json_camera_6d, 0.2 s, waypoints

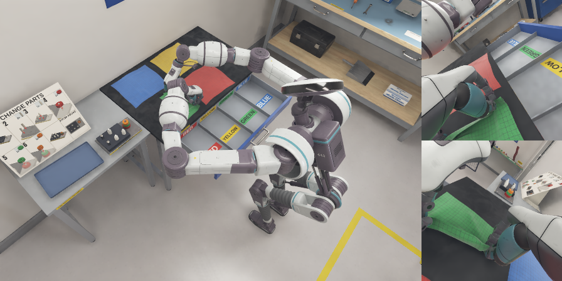R -236 -307 1728, -7 53 84, -66 61 -44, 0, tips 21 44 154, 30 63 155, 7 63 154. L -97 -225 1681, -6 52 85, -66 62 -43, 0, tips 24 -60 151, 30 -79 153, 6 -63 153. Base. Camera 2158, 7 -54 -84
{"right": {"position": [-0.236, -0.307, 1.728], "rotation": [0.750, 0.586, -0.308, -0.658, 0.610, -0.441], "gripper": 0.000, "thumb": [0.021, 0.044, 0.154], "index": [0.030, 0.063, 0.155], "middle": [0.007, 0.063, 0.154]}, "left": {"position": [-0.097, -0.225, 1.681], "rotation": [0.750, 0.586, -0.306, -0.659, 0.620, -0.426], "gripper": 0.000, "thumb": [0.024, -0.060, 0.151], "index": [0.030, -0.079, 0.153], "middle": [0.006, -0.063, 0.153]}, "base": [0.000, 0.000, 0.000]}

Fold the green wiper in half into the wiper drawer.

{"right": {"position": [-0.236, -0.308, 1.727], "rotation": [0.750, 0.586, -0.308, -0.658, 0.610, -0.441], "gripper": 0.000, "thumb": [0.024, 0.076, 0.141], "index": [0.028, 0.042, 0.146], "middle": [0.007, 0.054, 0.150]}, "left": {"position": [-0.097, -0.226, 1.679], "rotation": [0.750, 0.586, -0.307, -0.659, 0.621, -0.425], "gripper": 0.000, "thumb": [0.025, -0.081, 0.140], "index": [0.029, -0.067, 0.150], "middle": [0.007, -0.056, 0.150]}, "base": [0.000, 0.000, 0.000]}
